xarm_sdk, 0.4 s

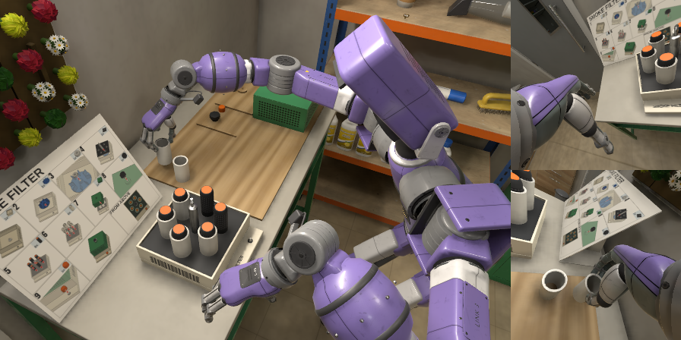R 693 -307 113, 0 0 -100, 86 50 0, 38, tips 15 18 124, 24 72 125, 6 72 125, -10 40 62. L 504 253 202, 0 0 -100, -100 0 0, 96, tips 15 12 123, 21 -106 124, 4 -106 125, -13 -107 122. Base. Camera 536 566 882, -11 -69 -72, -99 11 4
right.set_servo_cartesian([693.3, -306.5, 112.6, -180.0, 0.1, 120.3])
right.set_gripper_position(340)
right.move_thumb(14.7, 18.4, 124.1)
right.move_index(23.9, 71.6, 125.3)
right.move_middle(6.2, 72.1, 124.9)
right.move_ring(-10.0, 40.3, 62.2)
left.set_servo_cartesian([503.6, 253.2, 202.1, 180.0, 0.0, -90.0])
left.set_gripper_position(850)
left.move_thumb(15.1, 12.0, 123.1)
left.move_index(21.1, -105.7, 124.2)
left.move_middle(4.0, -106.2, 125.3)
left.move_ring(-12.5, -106.9, 121.5)
base.move(0.0, 0.0, 0.0)

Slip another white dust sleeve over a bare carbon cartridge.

right.set_servo_cartesian([673.0, -268.1, 192.5, -180.2, -0.1, 124.9])
right.set_gripper_position(205)
right.move_thumb(16.7, 34.4, 121.1)
right.move_index(22.9, 64.1, 123.8)
right.move_middle(5.6, 64.2, 123.1)
right.move_ring(-10.0, 40.9, 57.9)
left.set_servo_cartesian([503.6, 253.2, 202.2, 180.0, -0.1, -89.9])
base.move(0.1, 0.0, 0.0)
